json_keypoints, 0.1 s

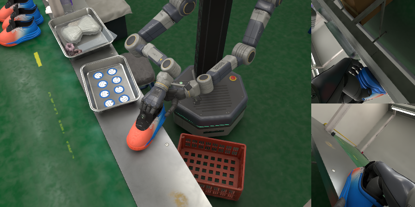R 610 -412 816, 43 -33 -84, 73 -43 54, 32, tips 15 13 124, 15 78 125, 6 43 74, -10 40 66, -22 39 60. L 547 -369 790, 80 -60 -7, 60 79 12, 59, tips 15 -11 125, 21 -87 125, 4 -83 125, -13 -78 121, -28 -80 109. Camera 1332 -404 1862, -61 2 -79, 8 100 -4
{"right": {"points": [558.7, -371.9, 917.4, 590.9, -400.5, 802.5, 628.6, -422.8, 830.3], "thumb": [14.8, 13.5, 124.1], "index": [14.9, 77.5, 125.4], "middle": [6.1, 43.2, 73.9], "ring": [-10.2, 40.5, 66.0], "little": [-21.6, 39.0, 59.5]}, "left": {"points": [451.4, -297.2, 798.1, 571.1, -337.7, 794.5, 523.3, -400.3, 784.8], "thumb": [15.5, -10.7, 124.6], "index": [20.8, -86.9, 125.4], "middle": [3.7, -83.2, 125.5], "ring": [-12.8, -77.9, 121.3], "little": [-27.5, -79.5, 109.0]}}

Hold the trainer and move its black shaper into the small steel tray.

{"right": {"points": [558.3, -377.6, 912.4, 602.0, -409.3, 803.6, 629.5, -423.8, 825.5], "thumb": [15.3, 25.6, 122.6], "index": [15.5, 68.1, 123.9], "middle": [6.1, 43.2, 71.9], "ring": [-10.2, 40.4, 64.0], "little": [-20.6, 39.0, 57.5]}, "left": {"points": [451.5, -297.2, 797.9, 566.8, -343.5, 793.4, 527.9, -394.5, 785.7], "thumb": [18.8, -54.5, 112.0], "index": [20.1, -58.6, 121.3], "middle": [4.0, -69.0, 122.2], "ring": [-12.5, -73.9, 120.8], "little": [-27.5, -79.0, 108.9]}}
